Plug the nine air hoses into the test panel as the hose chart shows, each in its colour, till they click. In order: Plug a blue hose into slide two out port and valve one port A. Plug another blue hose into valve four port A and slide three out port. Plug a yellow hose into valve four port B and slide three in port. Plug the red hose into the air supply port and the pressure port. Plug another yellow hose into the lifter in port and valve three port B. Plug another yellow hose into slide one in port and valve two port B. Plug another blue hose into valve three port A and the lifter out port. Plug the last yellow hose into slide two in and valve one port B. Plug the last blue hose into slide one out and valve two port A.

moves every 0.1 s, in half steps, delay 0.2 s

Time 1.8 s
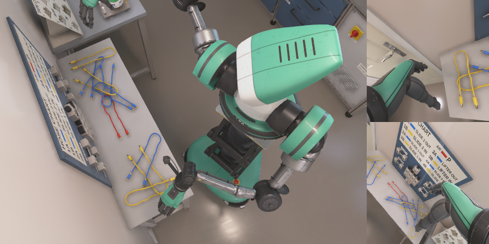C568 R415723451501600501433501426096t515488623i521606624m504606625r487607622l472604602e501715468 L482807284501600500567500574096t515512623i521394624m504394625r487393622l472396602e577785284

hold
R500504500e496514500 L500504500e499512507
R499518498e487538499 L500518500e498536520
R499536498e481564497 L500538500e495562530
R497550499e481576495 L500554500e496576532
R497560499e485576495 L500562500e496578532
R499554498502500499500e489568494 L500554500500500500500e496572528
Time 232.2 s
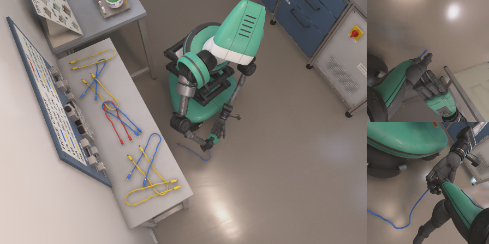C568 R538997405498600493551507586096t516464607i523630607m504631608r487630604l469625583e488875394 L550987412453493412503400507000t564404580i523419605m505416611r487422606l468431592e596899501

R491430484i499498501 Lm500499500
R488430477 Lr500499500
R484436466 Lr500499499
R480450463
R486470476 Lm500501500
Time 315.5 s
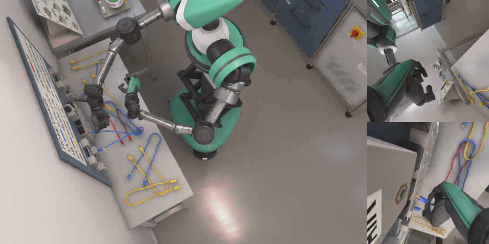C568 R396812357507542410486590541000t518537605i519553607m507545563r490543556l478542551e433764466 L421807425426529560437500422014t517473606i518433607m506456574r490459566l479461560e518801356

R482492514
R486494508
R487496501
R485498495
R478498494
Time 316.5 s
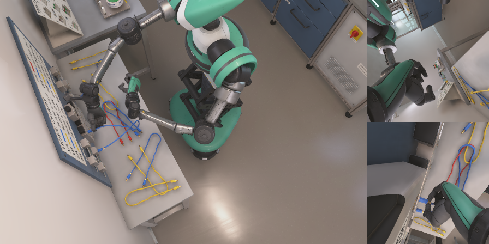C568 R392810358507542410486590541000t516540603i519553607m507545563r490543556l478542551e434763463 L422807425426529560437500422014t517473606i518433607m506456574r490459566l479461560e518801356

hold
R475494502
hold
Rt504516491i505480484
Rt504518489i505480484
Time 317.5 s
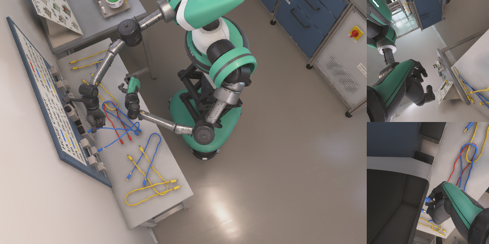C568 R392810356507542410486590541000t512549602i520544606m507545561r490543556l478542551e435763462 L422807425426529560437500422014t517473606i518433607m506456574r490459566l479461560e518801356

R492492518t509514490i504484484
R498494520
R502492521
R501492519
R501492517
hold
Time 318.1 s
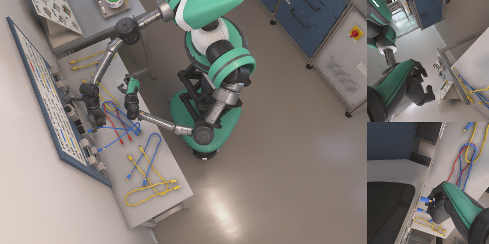C568 R392810357507542410486590541000t512549602i520544607m507545561r490543556l478542551e433763466 L421808424426530560437500422014t517473606i518433607m506456574r490459566l479461560e518801355

hold
hold
R501494508t509512491i504487485m500500502r500500501l500500501 L521494478
R501498502500500500500t506500499i501500494m500500504r500499502l501498502 L541490448e544500475
R503498503t503487503i498515500m500499510r500499505l501498505 L560488415
R505496507501502502500t501481504i497520502m499499509r500498505l501498507 L569488400
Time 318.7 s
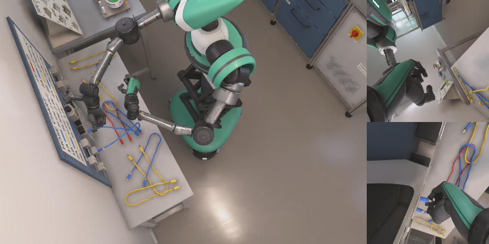C568 R392811357508542410486590541000t512549602i520545606m507545561r490543557l478541552e434763464 L424807419426530560437500422014t517473606i518433607m506456574r490459566l479461560e522801353

R506498508t506479505m499500509r500499505 L574490390
R503496514t506488502i499512500m499500506 L574490390
R508484531t504497500i500504499m500501505r500500502l500500502 L573488388
R515470559i500501500m500501505r500500502 L572488386
R539460584503494501500i500498500m500500502r500500502 L572488390501502502500
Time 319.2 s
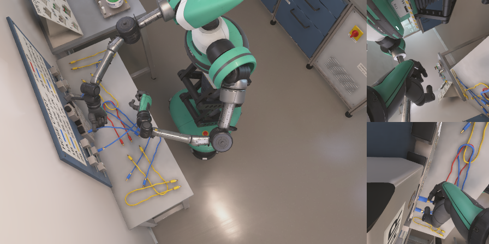C568 R394810359507543410486590542011t517528607i518566608m506543573r490541563l479539559e431763469 L440804396426530560437500422014t517473606i518433607m506456574r490459566l479461560e542796343

R562460593508486503500t500502500m500500499r500499502 L567490399
R561480581516470508500i500498499 L553490420
R544504560524454512500t500508497i501493497m500500497r500500499l500500498 L538494441
R524524538528444516500t500501500i500499500m500500501r500500501l501500500 L520498466
R514530524530442520500t500505498i501494498m500500499r500500499l500500499
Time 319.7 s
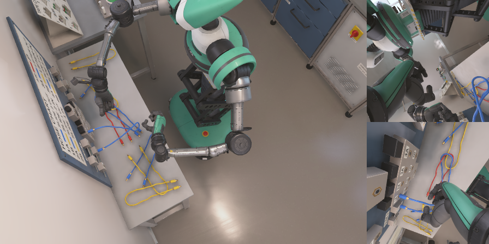C568 R405803378516550415476586545008t518531606i518564607m506544574r490540566l479539560e425759489 L456802372426529560437499423014t517473606i518433607m506456574r490459566l479461560e556788338

R510532520527442523500t500497502i500501502m500500501r500500501l500500501
R508530520523444525500t500501499i500497499r500500499l500500499
R511530521520444528500t500498502i500502502r500500501l500500501 L501498502
R511530521517444532500t500499501i500501501
R511532521514444533500
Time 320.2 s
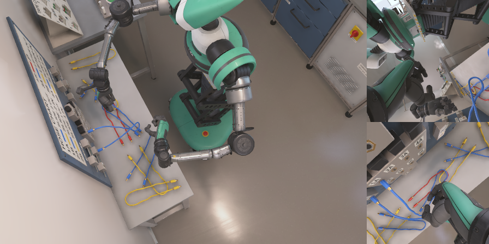C568 R410813387541574447436565540003t518534605i518560607m506543574r490540565l478539559e425757485 L458802369426529561436500423014t517473606i518433607m506456574r490459566l479461560e556788338

R508530520511444532500
R508530520507446534500e496490517
R510530520504446535500
R510532520499444535500
R510530520497444534500
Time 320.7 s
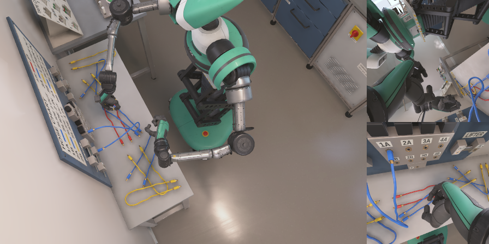C568 R412820392538588472410542510005t518533607i518561608m506543574r490540566l478539560e425755489 L458802369426529561436500423014t517473606i518433607m506456574r490459566l479461560e556788338

R509530522494444533500
R511530521491446532500
R510532520487446531500
R510534520484444530500
R511542517481444527500
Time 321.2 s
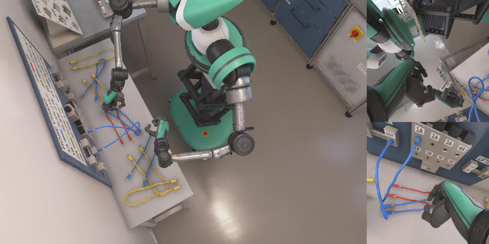C568 R414828398522596483408515463005t518533607i518561608m506543574r490540566l478539560e424757500 L458802369426529561436500423014t517473606i518433607m506456574r490459566l479461560e556788338

R514554514479450524500
R516566507485464515500
R513566499492482508500
R508544494496494502500
hold
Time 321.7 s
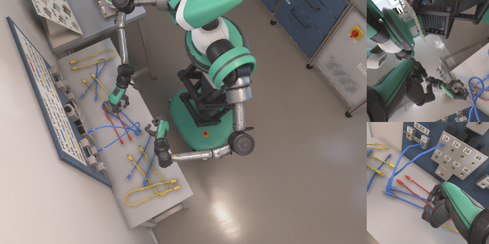C568 R416841400512596476430491429005t518533607i518561608m506543574r490540566l478539560e425766508 L458802369426529561436500423014t517473606i518433607m506456574r490459566l479461560e556788338

hold
R499500503
hold
R498510494
R497526482
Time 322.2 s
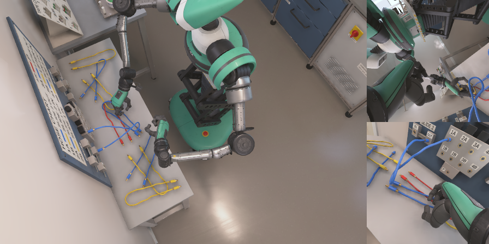C568 R417845400512596475431490429005t518533607i518561608m506543574r490540566l478539560e425768508 L458802369426529561436500423014t517473606i518433607m506456574r490459566l479461560e556788338

R497536477
R498536484
R497532493498502501500
R497528499
R498522501
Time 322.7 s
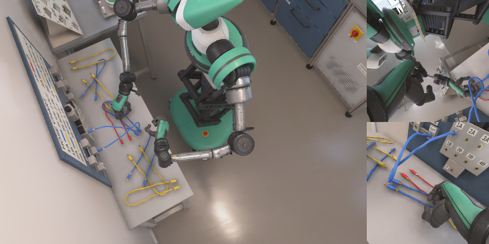C568 R417852396512596475431490429005t518533607i518561608m506543574r490540566l478539560e426773503 L458802368426529561436500423014t517473606i518433607m506456574r490459566l479461560e556788338

hold
Rt499499501i499501501
hold
hold
R499518503t500501502i500498501
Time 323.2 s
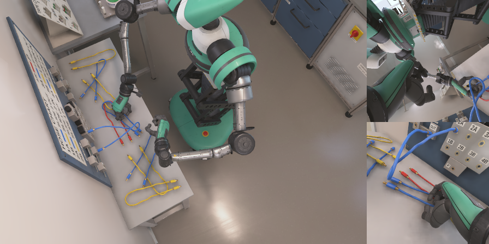C568 R416854396511596473431488429004t518533605i518561607m506543574r490540566l478539560e426774503 L458801369426529561436500423014t517473606i518433607m506456574r490459566l479461560e556788338

Rt500504501i500496500
hold
R499516503i500495500
Ri500501500
Rt499501501i500501500
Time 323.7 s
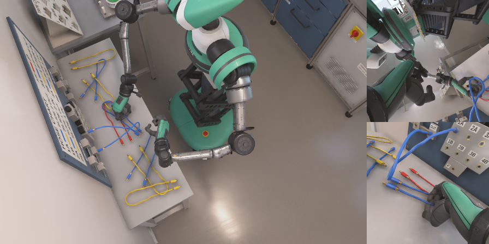C568 R416854396510596473431488429000t518537605i518560608m506543574r490540566l478539560e426774503 L458802369426529561436500423014t517473606i518433607m506456574r490459566l479461560e556788338

Rt500500499i501496498
Rt501508495i502488495m500500498r500500497l501500498
Rt502515489i504481489m500500497
Rt502517488i504480487m500500497r500500497l501501497
Rt502516489i504481489m500500497r500500497l501500497
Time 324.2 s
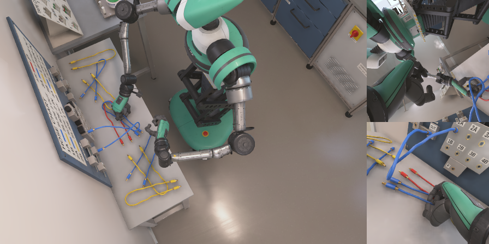C568 R416854395510596473431487429000t519541604i519557606m506543572r490540564l479539558e426775503 L458802369426529561437500423014t517473606i518433607m506456574r490459566l479461560e556788338

Rm500500497r500500497l501500497
Rm500500497r500500497l500500498
Rt502517489i504481489m500500497r500500497l500500498
Rm500500497l500500498
Rt502517488i504480488m500500497r500501497l500501498
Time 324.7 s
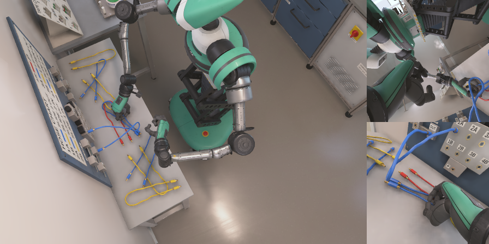C568 R416854395510596473431487429000t519541604i519556606m506543567r490540560l479539554e426774503 L458802369426529561436500423014t517473606i518433607m506456574r490459566l479461560e556788338

Rm500500497l500501498
Rm500501498
Rt502518488r499501499l500501499
Rm500501499
Rr499501499l500501499
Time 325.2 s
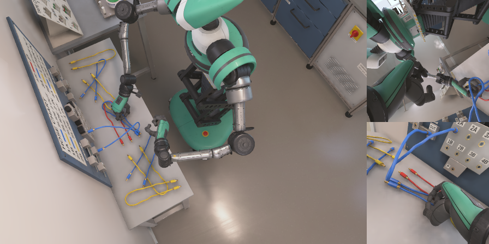C568 R416854395510596473431487429000t518542605i519556607m506545563r490542556l478541551e426774503 L458802369426529561436500423014t517473606i518433607m506456574r490459566l479461560e556788338

Rt502518487i504479487r500502499
R503502512503502497500e497488499
R498474522503506497500e493472516
R495464541507512495500
R491470558508518492500t503520486
R494490574511520489500i505479486
R494500580510522487500
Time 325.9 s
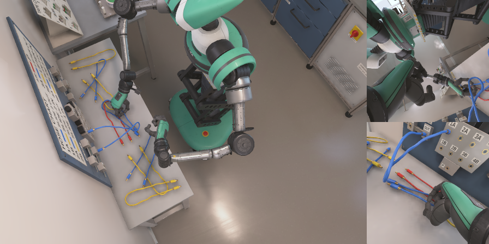C568 R415849405511596476424493436000t518541606i519555607m506545563r490543556l478542551e425769509 L458802369426529561436500423014t517473606i518433607m506456574r490459566l479461560e556788338

R495502578509522485500t503520485i505479485
R493502578509522485500
R493510568508520488500
R496526547507514491500
R499532524504508494500t503520486i505481486
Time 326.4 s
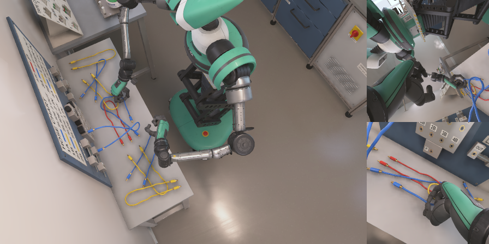C568 R414849422517596479414505449000t518540606i519554608m506545563r490543556l478542551e428767522 L458802369426529561436500423014t517473606i518433607m506456574r490459566l479461560e556788338

R499520509t502516490i504484490m500501499r500500499l500501499
Rt501511493i502488493
Rt501510494i502489494
hold
Rl500500501
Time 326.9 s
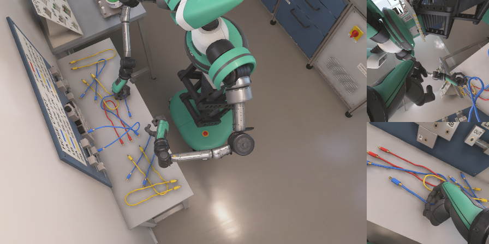C568 R414854425519596481412508453000t519539607i521554608m506546562r490543555l478543550e428768523 L458802369426529561436500423014t517473606i518433607m506456574r490459566l479461560e556788338

Rr500500501
Rm500499501l500499501
Rt500507495i500492495m500499503r500499502l500499501
Rt499499498i499500498m500498507r500499504l501499503
Rt498494499i497506499m500500508r500498508l501498507
Rt498493500i497508500m500498508r500499505l501498504
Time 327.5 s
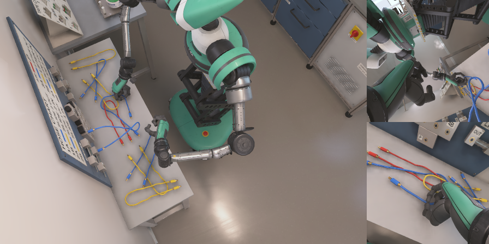C568 R414853425519596481412508453000t519538606i520555608m506544567r490542558l478541553e428768523 L458802369426529561436500423014t517473606i518433607m506456574r490459566l479461560e556788338

Rt499494501i497507500m500500506l500499502
Rt500497501i499503500m500500502r500500502l500500502
Rm500501501
R500496500t500501500i500499500m500500501
R504476494r500500502l501500501
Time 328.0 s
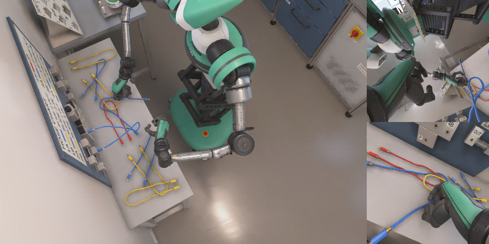C568 R414853425519596481412508453007t517532607i518563608m506544573r490541564l478540558e428768523 L458802369426529561436500423014t517473606i518433607m506456574r490459566l479461560e556788338

R508456484497502499500
R516458465491508495500r500499501
R524472447485514489500l500499501e492502471
R530488431481520484500
R530492427479522485500
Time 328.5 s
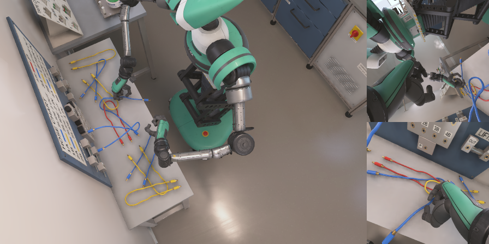C568 R417846419521594474410508457006t517532607i518562608m506543574r490540566l479539559e427767521 L458802369426529561436500423014t517473606i518433607m506456574r490459566l479461560e556788338

R528498437479520487500
R521498450483516490500
R511498474
R505500491
hold
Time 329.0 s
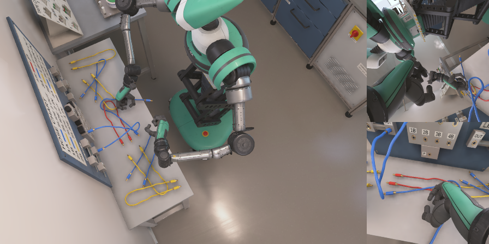C568 R422845404525587458406512469005t517532606i518562608m506543574r490540566l479539560e427773513 L458802369426529561436500423014t517473606i518433607m506456574r490459566l479461560e556788338

R500500500
hold
R500488500t500494501i499505500 Lt500495500i500505500
R501470502
R501450502t500495500 Li500505500
R500440500
R502442499 Lt500502499i500502499
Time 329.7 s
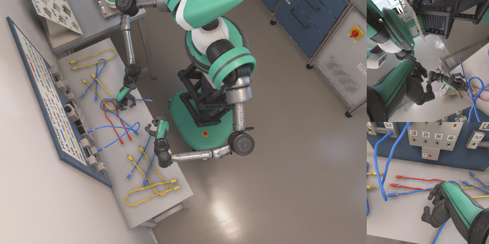C568 R422841404525587458406512469013t517528607i517567608m506543574r490540566l479539560e426771514 L458802369426529561436500423008t517469606i518437608m506456574r490459566l479461560e556788338

R500452500 Lt501496498i501506497m500500498r500500498l500500498
R498468501500506494500 Lt500499500i500501500m500500501r500501500l501500500
R494484500496518484500 Lt500497499i500503499m500500499r500500499l500500499
R492492501493530473500 Lt500501501i500497502m500500501r500500501l500500501
R489496505493540462500e501500502 Li500498501
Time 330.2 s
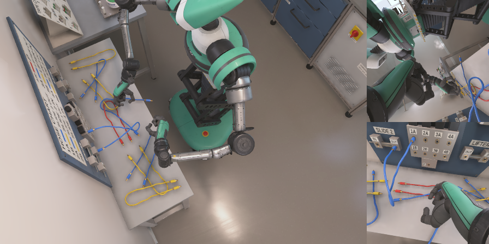C568 R422830404526586457405514472014t517527607i517567608m506543574r490540566l479539560e426766515 L458802369426529561436500423003t518467605i518441607m506457574r490460565l479461559e556788338

R488496507494546455500 Lm500500501
R487494510493550451500
R488496513495550450500 L496506512494494496500
R487494516495550450500 L486518534482486488500
R490494517497548450500 L477530555469476478500
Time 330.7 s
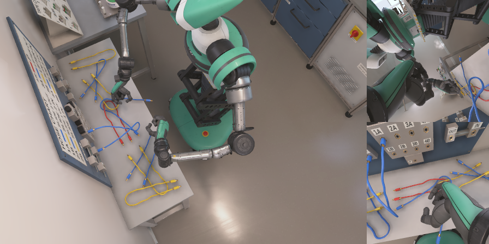C568 R420828405535572440412547505014t517527607i517567608m506543574r490540566l479539560e426768517 L458802369426529560437500423005t518467606i518439608m506457574r490460566l478461560e557788338

R491494519497548450500 L472538568464470470500
R491494521498546449500 L470540573462466466500
R493494525500546448500 L468540576464464465500
R494494526499546446500 L468538576466464464500
R494492528499546446500 L468538574467462462500
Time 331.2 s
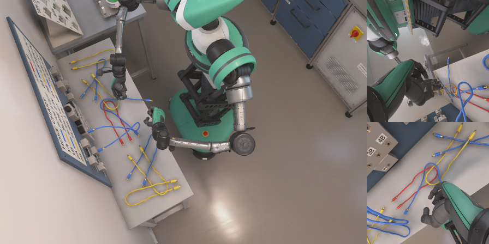C568 R417826409533555423449579534014t517527607i517567608m506543574r490540566l479539560e428769520 L451811382425559531454489412005t518467606i518439608m506457574r490460566l478461560e554785336

R495490530501544445500 L467538572469460461500
R496488532503542445500 L469538571471460462500e389524530
R495486535502540443500 L469538571473458461500
R498486538502538443500e510496528 L468540569475458461500
R497480540502538441500 L467538568479458459500
